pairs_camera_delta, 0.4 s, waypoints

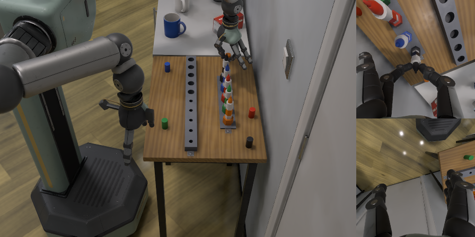R -119 61 1176, 1 69 73, 25 -70 66, 126, tips 0 -75 145, 23 74 147, 0 74 147, -23 74 147. L 193 -247 1641, 0 69 73, -81 -43 41, 12, tips 0 15 144, 23 -94 136, 0 -14 147, -23 -93 137. Base. Camera 1156, -1 -69 -73

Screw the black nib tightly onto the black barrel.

R: position x=+0 y=+0 z=+0 rotation rx=+0.0 ry=+0.0 rz=+0.0 | L: position x=-1 y=-1 z=+0 rotation rx=+0.4 ry=+37.6 rz=+39.7 grip=-12 thumb thumb_x=+0 thumb_y=-12 thumb_z=-4 index index_x=+0 index_y=+8 index_z=+5 middle middle_x=+0 middle_y=+19 middle_z=-8 ring ring_x=+0 ring_y=+4 ring_z=+3 | base forward=+0 left=+0 turn_left=+0.0
